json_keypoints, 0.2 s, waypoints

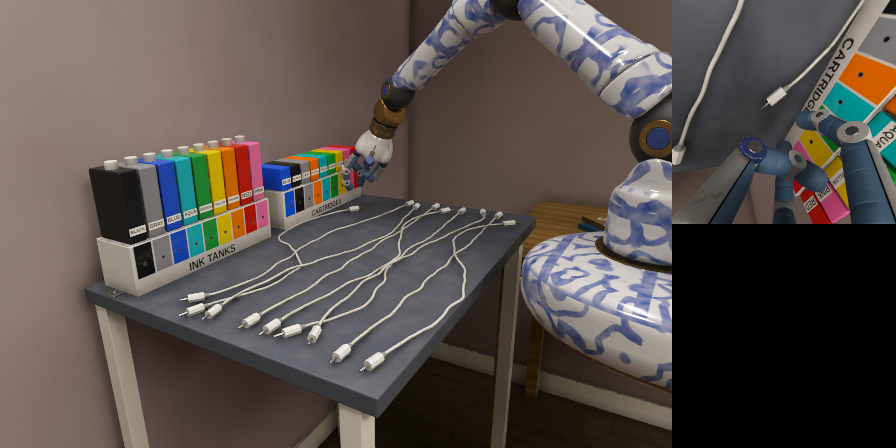R 692 -175 66, 45 -5 -89, 89 -8 46, 33, tips 0 29 102, 20 11 147, -20 11 147. Base. Camera 36 803 352, 57 -76 -31, -81 -59 -4
{"arm": {"points": [637.4, -169.4, 172.9, 668.3, -173.1, 53.9, 715.5, -177.4, 78.2], "thumb": [0.0, 28.6, 102.2], "index": [19.6, 11.0, 147.1], "middle": [-19.7, 11.4, 146.5]}, "base": [0.0, 0.0, 0.000]}

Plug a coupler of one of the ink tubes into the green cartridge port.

{"arm": {"points": [640.1, -178.1, 172.5, 668.7, -176.6, 53.0, 716.5, -173.1, 76.4], "thumb": [0.0, 28.6, 101.7], "index": [19.6, 11.6, 147.7], "middle": [-19.4, 11.4, 146.4]}, "base": [0.0, -0.1, 0.000]}
